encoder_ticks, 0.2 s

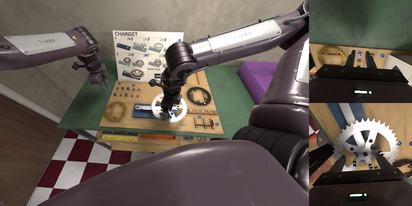R joints 125 47 -121 133 -73 13 123, 360 -182 939, 2 -3 -100, 75 -66 3, 91. L joints 112 5 -134 60 -63 39 33, 621 110 934, 0 0 -100, 92 -39 0, 30. Torso joints 688. Base. Camera 124 -25 1387, 53 -19 -83, -33 -94 0
3475,2584,672,3564,1221,2192,3450,91,3328,2109,522,2734,1329,2494,2421,30,688,0,0,2048

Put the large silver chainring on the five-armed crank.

3468,2581,670,3565,1224,2183,3454,95,3328,2110,523,2735,1329,2494,2422,30,688,0,0,2048
